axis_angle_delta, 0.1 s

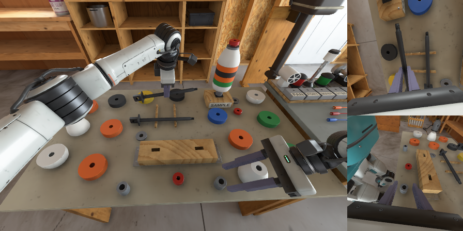R 295 -165 75, 3 72 -70, 100 -3 1, 52. L 649 33 115, 29 6 -95, -95 -8 -30, 15. Base. Head 0 46. Camera 150 0 489, 69 0 -72, 0 -100 0

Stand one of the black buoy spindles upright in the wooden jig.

right position: 0.0 0.0 0.0
left position: -0.1 -1.2 1.4; rotation: -0.99 0.12 -0.09 8.7; gripper: 0.0
